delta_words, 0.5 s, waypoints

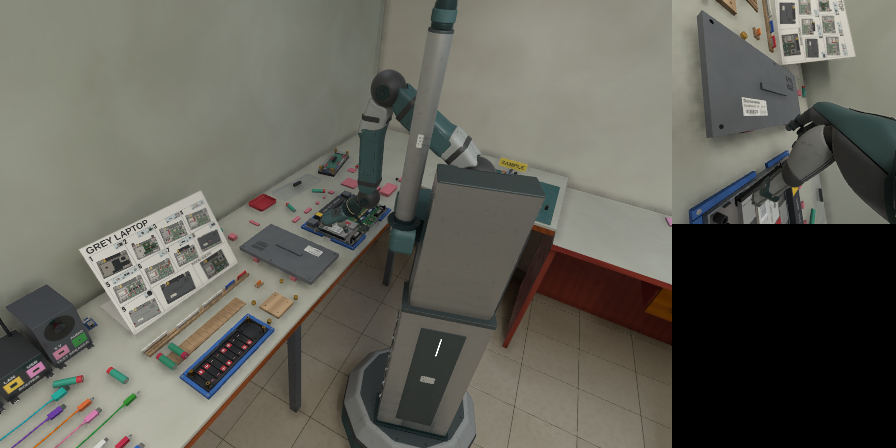R 26 843 1130, -2 91 42, -100 0 -5, 70, tips 15 -12 123, 15 103 125, 6 44 75. Base. Camera 1737, 3 58 81, 100 -5 0

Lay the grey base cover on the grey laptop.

R right 0 tipaway 0 close 1t500500500i500502499m500500500 B622518672
